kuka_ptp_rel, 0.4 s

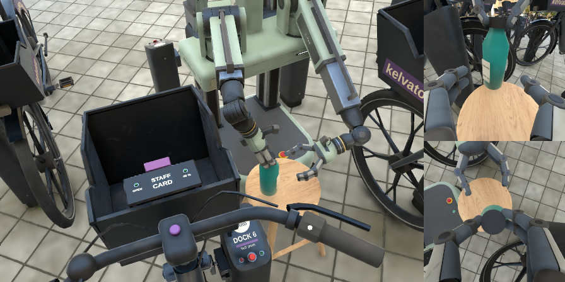R joints 20 84 16 26 -84 -2, 496 -216 698, 15 41 -90, 93 -36 0, 31, tips 0 -27 145, 12 19 146, -12 23 146. L joints -6 61 152 76 -85 -29, 510 -119 621, -14 -95 -26, -99 15 0, 92, tips 0 55 145, 12 -54 147, -12 -54 147. Torso joints 455. Camera 1163 -641 1639, -64 22 -73, 40 91 -8

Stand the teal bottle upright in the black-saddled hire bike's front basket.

R: PTP_REL {A1 -0.67, A2 7.76, A3 -2.1, A4 -0.63, A5 -2.90, A6 12.04}
R: GRIP(16.4)
L: GRIP(92.8)
